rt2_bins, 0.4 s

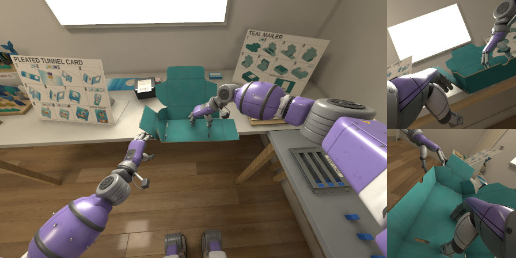R 548 -69 819, 0 -5 -100, 28 96 -5, 65, tips 15 6 124, 21 86 126, 4 87 126, -12 87 122. L 439 163 820, 54 -26 -80, -83 -4 -55, 64, tips 15 -7 124, 21 -85 126, 4 -87 125, -12 -88 122. Base. Camera 149 -4 1329, 59 -4 -80, -7 -100 0

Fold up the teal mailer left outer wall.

0 128 128 128 128 128 128 85 128 128 128 128 128 128 129 129 128 128 128 128 128 110 147 107 170 96 77 128 128 128 128 128 128 128 128 128 128 128 128 128 128 128
